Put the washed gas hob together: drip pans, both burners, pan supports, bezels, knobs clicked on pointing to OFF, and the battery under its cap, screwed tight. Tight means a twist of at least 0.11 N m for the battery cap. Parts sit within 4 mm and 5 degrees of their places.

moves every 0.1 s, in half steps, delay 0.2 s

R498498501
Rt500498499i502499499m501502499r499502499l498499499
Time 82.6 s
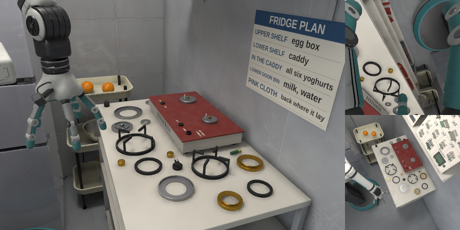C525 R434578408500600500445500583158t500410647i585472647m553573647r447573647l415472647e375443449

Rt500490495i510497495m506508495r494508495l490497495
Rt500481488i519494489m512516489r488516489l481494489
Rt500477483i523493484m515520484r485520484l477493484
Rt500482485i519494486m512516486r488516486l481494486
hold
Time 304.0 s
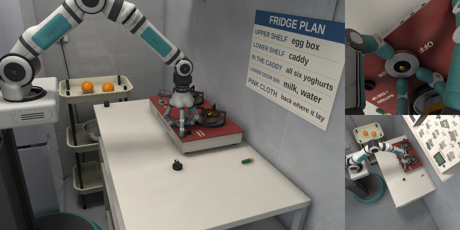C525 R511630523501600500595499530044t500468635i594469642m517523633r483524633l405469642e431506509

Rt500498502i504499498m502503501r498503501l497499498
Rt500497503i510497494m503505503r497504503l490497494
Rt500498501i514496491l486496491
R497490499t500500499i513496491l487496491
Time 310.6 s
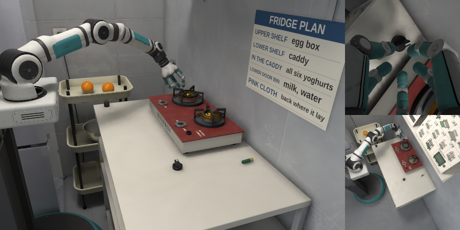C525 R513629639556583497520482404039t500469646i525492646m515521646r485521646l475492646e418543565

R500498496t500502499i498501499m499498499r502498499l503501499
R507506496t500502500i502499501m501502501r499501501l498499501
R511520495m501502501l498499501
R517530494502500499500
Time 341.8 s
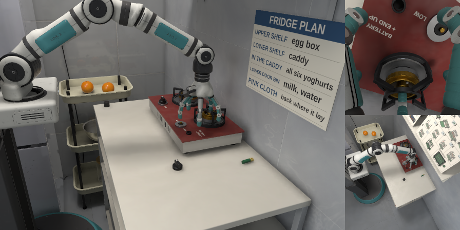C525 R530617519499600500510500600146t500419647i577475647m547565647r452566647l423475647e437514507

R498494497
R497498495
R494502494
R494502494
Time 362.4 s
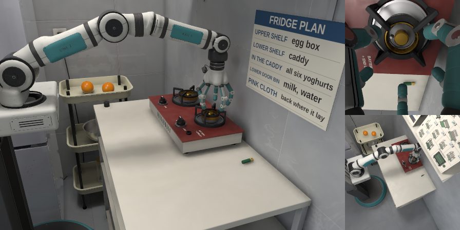C525 R548609524500600500586500449100t500442646i555482646m534547646r466547647l444482646e452528495

B500440500
B500444500
B500451500
B500459500
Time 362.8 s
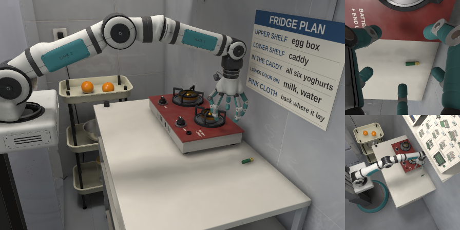C525 R557609499500600500586500449100t500442646i555482646m534547646r466547647l444482646e461528469

B500470500
B500482500
B499493500
hold
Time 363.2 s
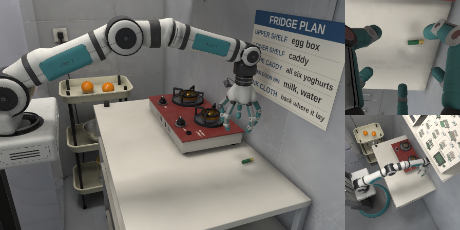C525 R563609483500600501586500449100t500442646i555482646m534547646r466547647l444482646e465528456

hold
hold
hold
R511506498
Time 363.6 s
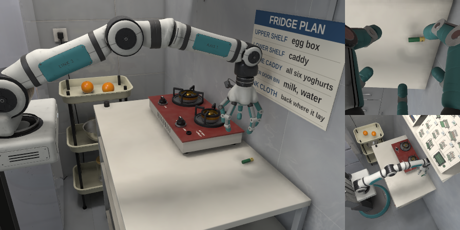C525 R563609483500600500586500449100t500442646i555482646m534547646r466547647l444482646e465528456

R523520502
R524554504
R521582503
R514596500
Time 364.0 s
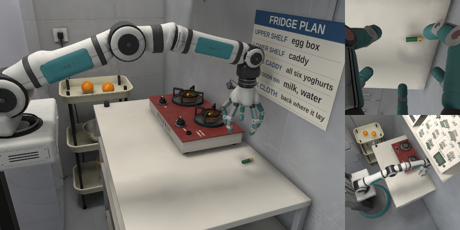C525 R566613483500600500586500449100t500442646i555482646m534547646r466547647l444482646e469538457

R506598499
R499586498
R497570499
R499546498
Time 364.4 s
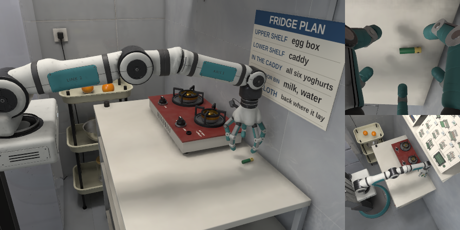C525 R569634484500600500586500449100t500442646i555482646m534547646r466547647l444482646e472554457

R499530498
R496520498
R493518497
R492508495
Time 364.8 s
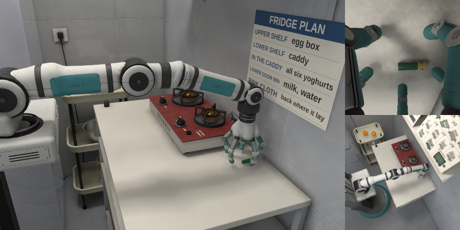C525 R569644484500600500586500449100t500442646i555482646m534547646r466547647l444482646e473559458

R487500491
R485498491
R483496492
R483498492
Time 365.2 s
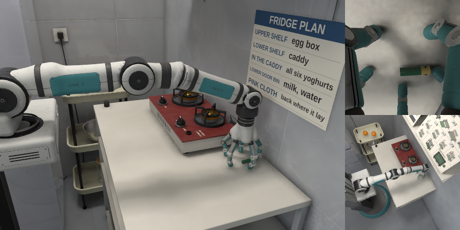C525 R568646483500600500586500449100t500442646i555482646m534547646r466547647l444482646e472554457

R485498491
R485498491
R483496492
R483498492
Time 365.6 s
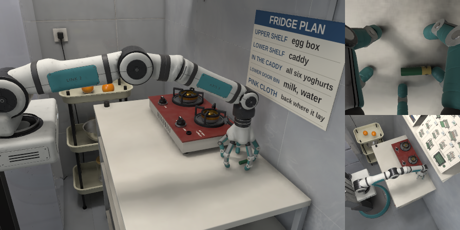C525 R564647481500600500586500449100t500442646i555482646m534547646r466547647l444482646e471547457

R485498491
R485498491
R485496491
R486498492
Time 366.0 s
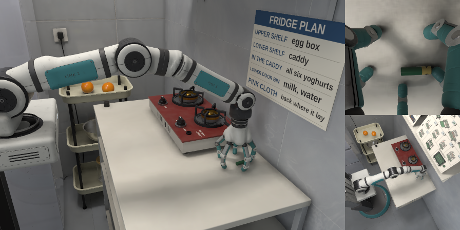C525 R561647480500600500586500449100t500442646i555482646m534547646r466547646l445482646e470542456

R486498492
R485498491
R486496492
R491494496
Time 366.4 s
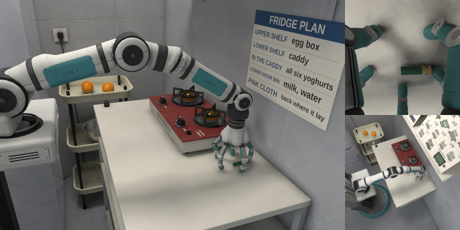C525 R558647478500600500586500449100t500442646i555482646m534547646r466547646l445482646e469538455

R497492499
hold
R499496498
hold
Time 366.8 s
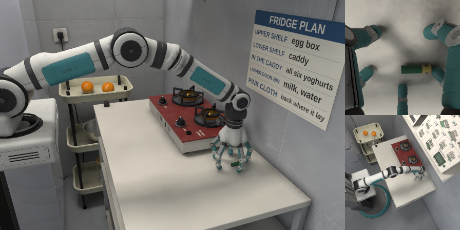C525 R557646478500600500586500449100t500442646i555482646m534547646r466547646l445482646e469536455

hold
R499480498
R499458498
R499432498
R497416499
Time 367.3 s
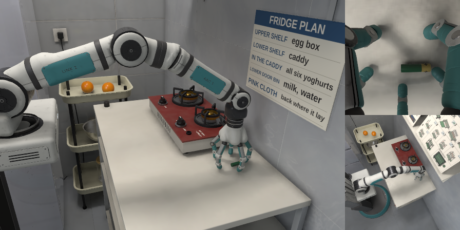C525 R557643478500600500586500449100t500442646i555482646m534547646r466547646l445482646e468533455

R497426499
R499450498498506501500t500502500i498501500m499498500r501498500l502501500
R499476498498540501500t500505500i495502500m497496500r503496500l505502500
R499492498500576500500t500508500i492503500m495493500r505493500l508503500
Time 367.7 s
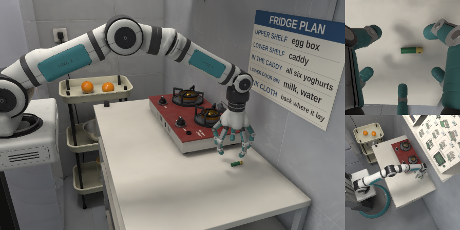C525 R557627478500600500585500448100t500442646i555482646m534547646r466547646l445482646e465526454

R499498498500590500500t500510500i490503500m494491500r506491500l510503500
R499498498500590500500t500511500i489503500m493490500r507490500l511504500
R499498498502590499500t500512500i489504500m493490500r507490500l511504500
R498498497502592499500t500512500i489504500m493490500r507490500l511504500
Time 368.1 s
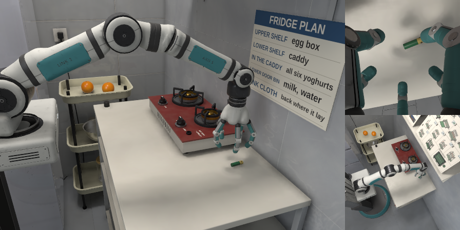C525 R557626478500600500545500411082t500451647i547485647m529540647r471540647l453485646e465526454

R498498497500592500500t500512500i489504500m493491500r507490500l511503500
R497498499500592500500t500511500i489503500m493491500r507490500l511503500
R497498499500592500500t500505500i493502500m497496500r503496500l510503500
R499498498500586500500t500504500i495501500m497496500r503496500l505502500
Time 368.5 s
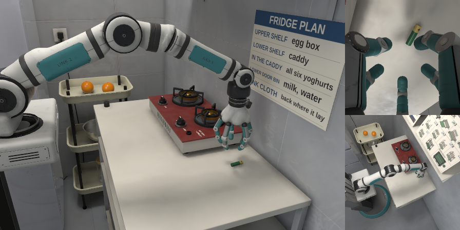C525 R557626477500600500476500403054t500466647i534489647m521529647r479529647l465489647e465526454

R503498498500558500500t500501500i499500500m499499500l501500500
R508498497500530500500t500506498i493502497m495493497r505493497l506502497
R516498495500524500500t500501500i499501500m499499500r501499500l501500500
R524498492500528500500t500502499i496501499m498497499r502497499l504501499
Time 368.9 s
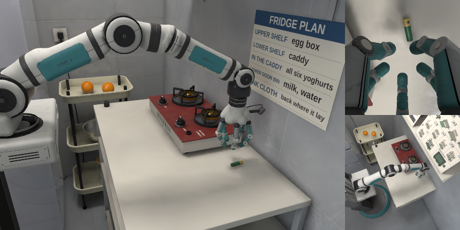C525 R558626478500600500430500429043t500471647i529490647m518525647r483524647l472491647e465527454

R526498493500532500500t500507497i489504496m494491496r507491496l511504496
R525500494500532500500t500500501i500500501m500500501r501500500l500500501
R517498494499524498500t500498501r498503501
R511498495499514498500t500495502l493498503
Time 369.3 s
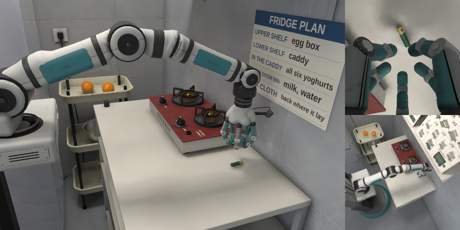C525 R563626477499600500416499446029t500476644i521493644m514518644r487518644l479493644e468535454

R505496497502506499500
hold
R498498497500500500500
hold
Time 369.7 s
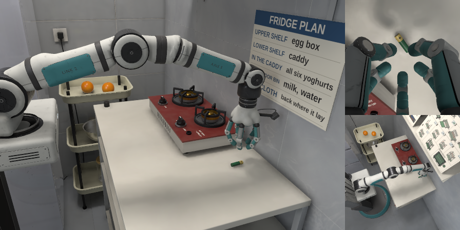C525 R566626476500600500411500455039t500472646i526492647m516522647r484522646l474492647e469537454

R497500499
R499508503500502500500
R499520506500506500500
R499536503
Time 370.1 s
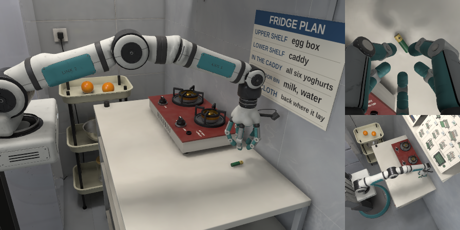C525 R566626476500600500411500455039t500472646i526492647m516522647r484523646l473492647e470538454

R498548501500502500500
R498554501
R500552500501502497500
R499546498
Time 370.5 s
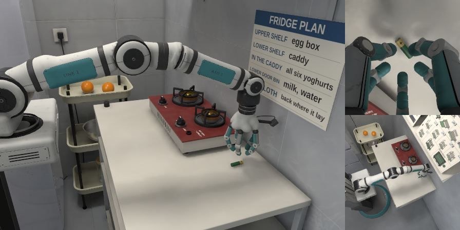C525 R566635477499600500409499458039t500472646i526492647m516522647r484523646l473492647e471544455

R496540498
R497530499
R497522499t500501500i498501500m499498500r500499500l502500500
R499510498t500505500i495502500m497496500r502497500l505501500
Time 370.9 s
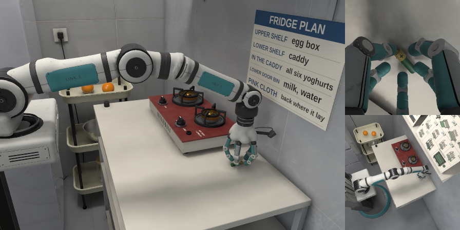C525 R566646477500600500409500458039t500472646i526492647m516522647r484523646l473492647e472549455

R498510497
Rt500504500i495501500m497496500r502497500l505501500
Rt500505500i495501500m497496500r502497500l505501500
Ri495501500m500499500r500501500l505501500
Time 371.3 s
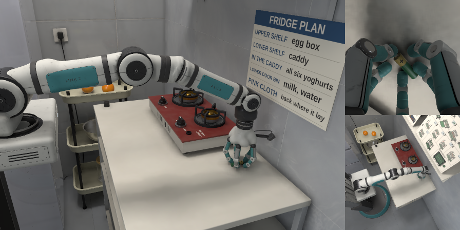C525 R566647477501600500409501458032t500476646i522493647m514520647r485520646l477493647e472550455

Rt500499500i495501500m501500500l505501500
Rt500498500i495502500l505501500
Ri495502500l505501500
Ri495501500l504501500
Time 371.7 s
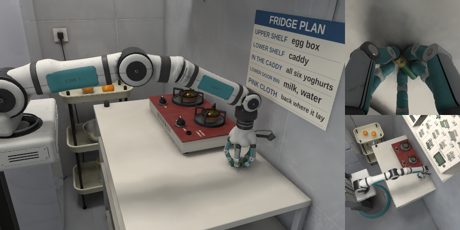C525 R566647477501600500409501458030t500479646i517494647m513519646r485520646l482494646e472550455

Ri495501500l504501500
Ri495501500l504501500
Rt500502499i498501498m499498499r501498499l502501498
Rt500506498i494502496m495494497r504494497l507502496
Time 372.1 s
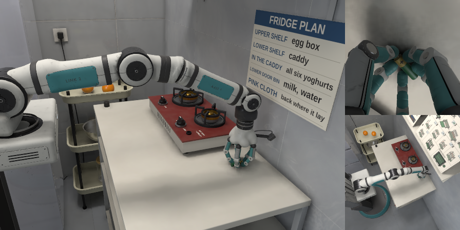C525 R566647477501600500409501458032t500477647i513496647m514519646r485521646l485495647e472550455

Rt500507497i492502494m494492496r506492496l509502495
Rr505494497
Ri492501496m496496497l508502496
Rm495498498r504498498
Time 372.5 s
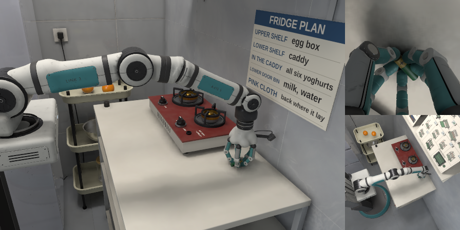C525 R567647477501600500409501458024t500481645i512497645m512514645r486517645l486496645e472550455

Rm495499498
R493504497r504499499
R493492497l508500497
R493472497i492500496
R496436498502498499500i491500496l509500496
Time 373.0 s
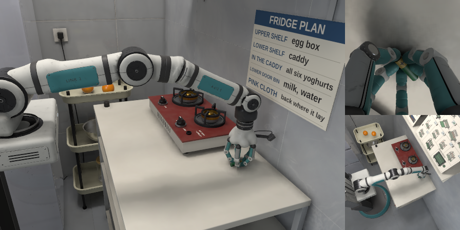C525 R566647477500600500409500458023t500481645i512498645m512514645r486516645l486497646e472549455

R494410501i491499496r505499498l510500495
R489398502505498497500
R484398505508496495500m495499499
R478398507512494493500
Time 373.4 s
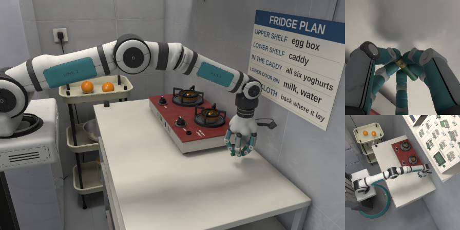C525 R565630478502600502410503457023t500481645i512497645m512514645r486516645l486497646e469536454

R471402511514492489500l510499495
R462416514521490484500t500502499m495500498
R455432519524488482500i491499495m494500498
R453452520525486480500
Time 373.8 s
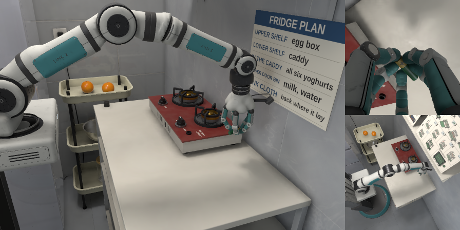C525 R559609481511598514413516453023t500481645i512497646m512514645r486516645l486496646e458514451

R453470520524486478500r506500499
R453486520524488478500i491498496
R453494520524488478500
R452498518523488476500r506499498
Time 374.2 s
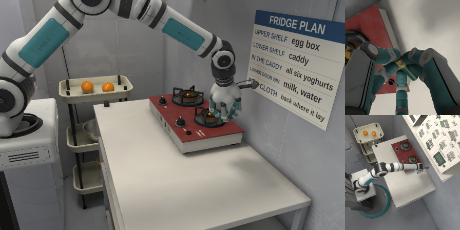C525 R549601487525591533423539450023t500481645i512497645m512514645r486517645l486496646e445498447

R452500518523490476500l511499494
R457500518521490477500
R461500517519490478500i491498495r506500498l511498494
R461500517519490478500l510498495
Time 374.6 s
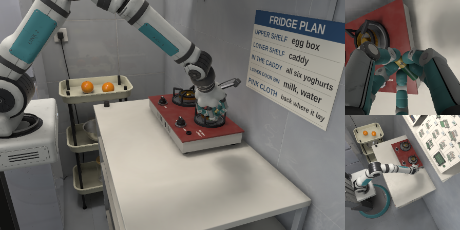C525 R540601492537578550436561452023t500481645i512497646m512514645r486516645l487496646e436491444

R460502516518492477500
R461502517518492477500i491497496m494501499
R458506519520492476500r506500499
R456510520521492473500
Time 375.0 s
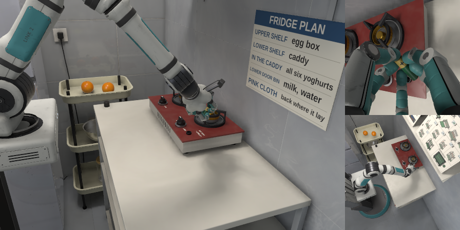C525 R531602496546564562451576458023t500481645i512497645m512514645r486516645l487496646e433489444

R456516520521492470500i490498495
R458528519520494471500
R461546517519496474500
R468554513515496479500
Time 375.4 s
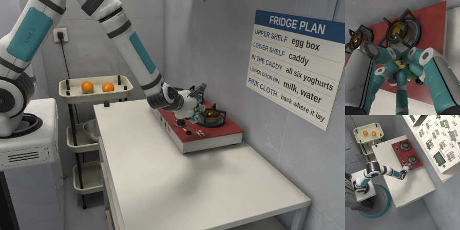C525 R522606502554543573471590468023t500481645i512497645m512514645r486516645l487496646e437492445

R481548507508498486500
R491532501
R496514498
hold
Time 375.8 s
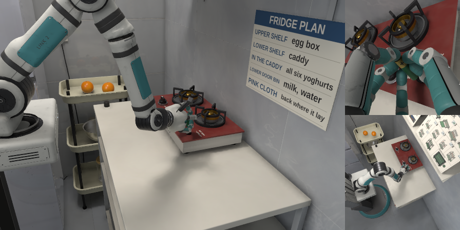C525 R518616504557532576482595474023t500481645i512497645m512514645r486516645l487496646e447500448

hold
hold
R500502500
R501506502
R501508502502500499500r507501498
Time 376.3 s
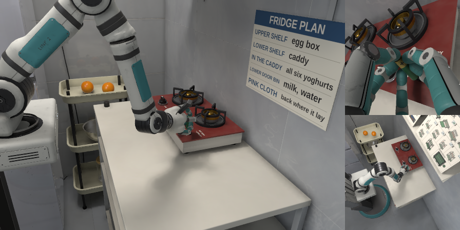C525 R518617504557532576482595474023t500481645i512497645m512514645r486516645l487496646e448501448

R503508501
R502510499
R500508500m493501498
R501508502501500502500
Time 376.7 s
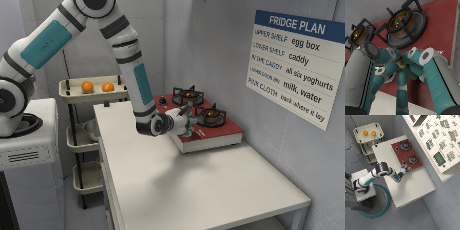C525 R519619505557531576482595475023t500481645i512497645m512514645r487517645l487496646e450503449

R501508502
R501508502502498499500
R503506501l511499494
R503504501
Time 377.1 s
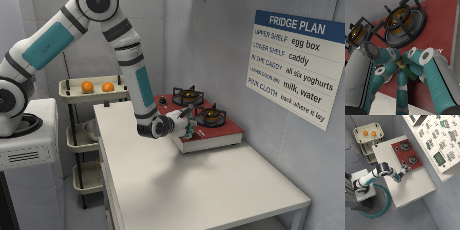C525 R519621505556531577482595475023t500481645i512497645m512514645r487517645l487496646e452505450

R501502502
R502500503
R502500503r506501499
R500504500
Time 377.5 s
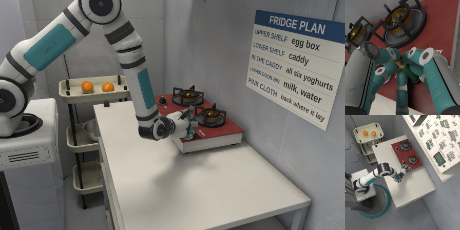C525 R520622506556530577482595475023t500481645i512497645m512514645r487516644l487496646e453507450

R498506497t500502499
R496504493
R493502493m494501499
R493500493
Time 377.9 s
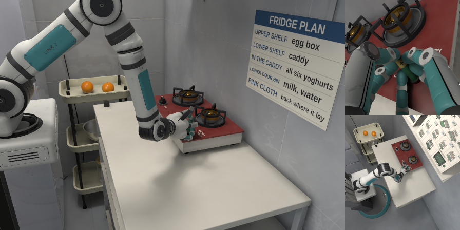C525 R519623505556531577482595475023t500481645i512496645m512514645r487517645l487496646e453507450

R495498492
Rr506500498
hold
Rr505499498
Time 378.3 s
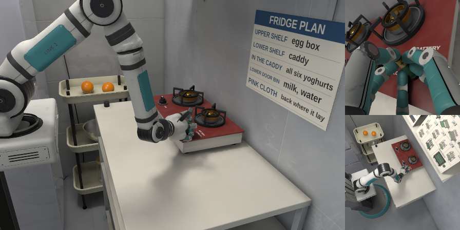C525 R519623504556530577482595476023t500481645i512496645m511515645r488518645l487496645e453507449

hold
Rt500501500i495499498m497500499r502499499l506500497
R497496499t500501500i499500500m499500500r501500500l501500500
Rt500499500i501500500m500501500r500501500l499500500
R499496498m501501500r500501500
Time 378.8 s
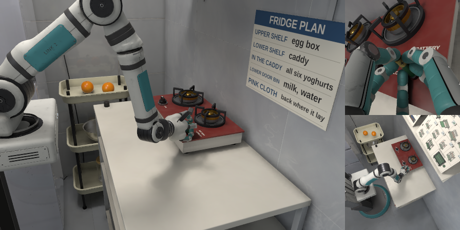C525 R519623504556530577482595476024t500481645i512496646m511515645r487517645l487495646e453507449

R499496498t500498500r499502500l499499500
R499496498t500498500i501499500m501502500l499499500
Rt500495500i504498500m502504500r497504500l496498500
Rt500494501i510496501m504506501r496505501l491497500
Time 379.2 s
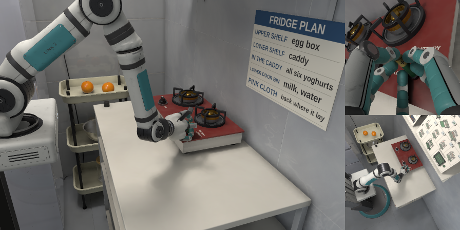C525 R519623504556530577482595476027t500479645i513496646m513516645r486519645l485495646e453507449

Ri512496500l490497500
Rt500497501i510497501m502504501r497503501l491497501
Rt500498501m501502501r498504502
Rr498504502
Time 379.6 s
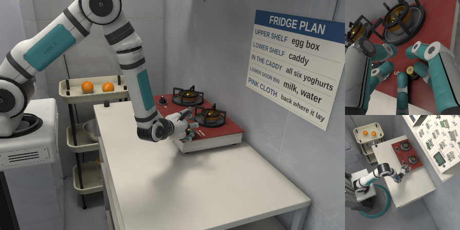C525 R519623504556530577482595476038t500474646i523492646m516522646r483522645l476492646e453507449

Rr498504501
Ri501500500r498504501
Rr498504501
Rr498505501
hold
Rr498505501
R499492498
R497476499r498505501
R494460501498500501500r500502501
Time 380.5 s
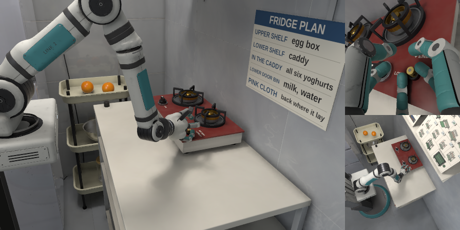C525 R519622504556531577482595475042t500472647i526491647m517523647r482524647l474491647e452506449

R486452509493496504500r502497500
R478460521488490507500r503496499
R470476531485484510500r503495499
R464488537481482512500
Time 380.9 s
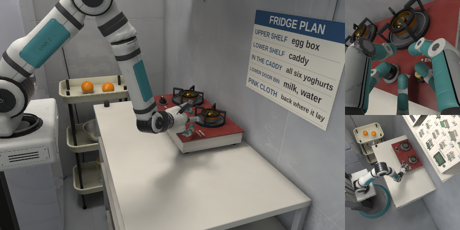C525 R517614506554535577480594472043t500472647i526492647m517523647r481527647l474491647e444498449

R462494538480480513500
R460496537480478513500
R461496536481478512500
R461496536484478512500
